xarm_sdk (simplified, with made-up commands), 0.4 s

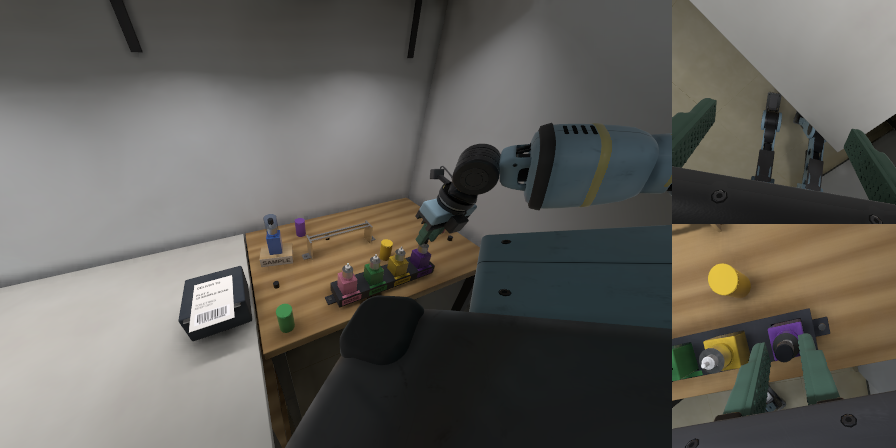R 232 -568 115, 25 -17 -95, -56 -83 0, 26. L 442 134 272, 0 0 -100, 0 -100 0, 110. Head -57 34. Camera 184 -74 459, 45 -69 -57, -84 -54 0
right.set_servo_cartesian([231.9, -567.9, 115.1, -179.8, -17.4, -34.4])
right.set_gripper_position(199)
left.set_servo_cartesian([442.1, 133.8, 272.2, 180.0, 0.0, 0.1])
left.set_gripper_position(850)
head.move(-57.3, 34.4)

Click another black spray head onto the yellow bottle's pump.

right.set_servo_cartesian([227.9, -580.9, 144.0, -179.9, -16.3, -36.9])
right.set_gripper_position(261)
left.set_servo_cartesian([442.2, 133.7, 272.2, 180.0, 0.0, 0.2])
head.move(-57.2, 34.5)
